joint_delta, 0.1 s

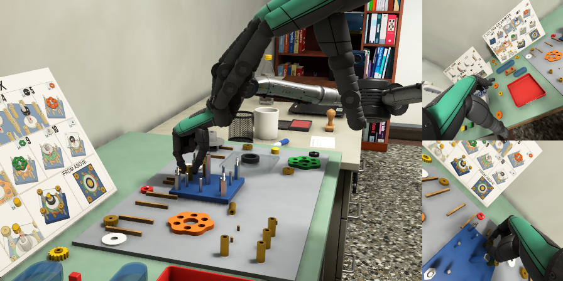R joints 76 49 -54 95 -132 71 -145, 662 -237 54, 3 -2 -100, 100 6 3, 1, tips 16 35 124, 17 58 125, 7 45 62, -10 43 56, -22 42 51. L joints 116 82 -54 126 93 -100 43, 423 292 307, 0 0 -100, -100 0 0, 96, tips 15 12 123, 21 -106 124, 4 -106 125, -13 -107 122, -28 -104 102. Torso joints 131. Base. Camera 401 732 408, 21 -94 -28, -98 -22 1

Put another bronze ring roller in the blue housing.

R501500500500500501500499t501504498i501495499m500500500r500500500l501500500 B500500500
